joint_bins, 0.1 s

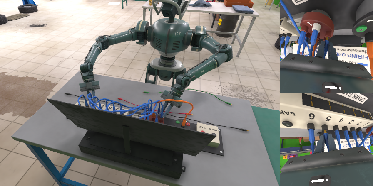R joints 84 50 -90 61 109 -44 -30, 682 -345 112, 59 35 -72, -51 86 0, 14. L joints 100 25 -114 76 81 -32 32, 674 73 125, 61 -35 -71, 50 87 0, 14. Torso joints 434. Base. Camera 1279 110 779, -73 -20 -65, -27 96 1

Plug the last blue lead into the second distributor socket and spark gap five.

126 127 128 126 129 129 127 0 127 127 128 127 128 129 128 0 128 128 128 128
